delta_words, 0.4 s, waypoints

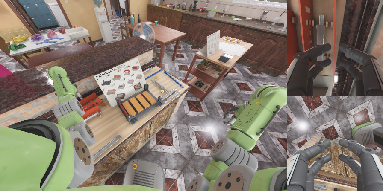R 522 556 246, 0 100 0, -49 0 -87, 16, tips 18 -16 147, 18 16 147, -18 16 147, -18 -16 147. L -538 630 477, -1 100 0, -71 0 70, 16, tips 18 16 146, 18 -16 146, -18 -16 146, -18 16 147. Base. Camera 1669, 0 78 63, 100 0 0

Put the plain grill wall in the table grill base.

R right 0 close 1i500500500m500500500r500500500 L right 8 down 18 away 6 open 1t500500500i500499500m500500500r500500499
